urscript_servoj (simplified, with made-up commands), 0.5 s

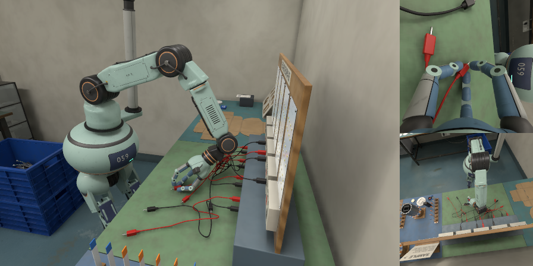R joints -14 58 87 154 -74 45, 380 -1 20, -52 -55 -66, -85 35 39, 16, tips 0 -16 147, 14 8 146, -14 8 147. Torso joints 283. Base. Camera 860 -543 556, -52 75 -40, 82 57 -1
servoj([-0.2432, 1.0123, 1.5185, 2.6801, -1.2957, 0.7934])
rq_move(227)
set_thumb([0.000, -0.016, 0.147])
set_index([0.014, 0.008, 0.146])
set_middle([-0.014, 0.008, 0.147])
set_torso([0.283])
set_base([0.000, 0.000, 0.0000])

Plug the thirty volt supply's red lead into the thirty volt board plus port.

servoj([-0.2428, 1.0201, 1.5129, 2.6792, -1.2928, 0.7939])
rq_move(244)
set_thumb([0.000, -0.011, 0.145])
set_index([0.008, 0.004, 0.144])
set_middle([-0.006, 0.004, 0.144])
set_base([0.000, 0.000, -0.0001])
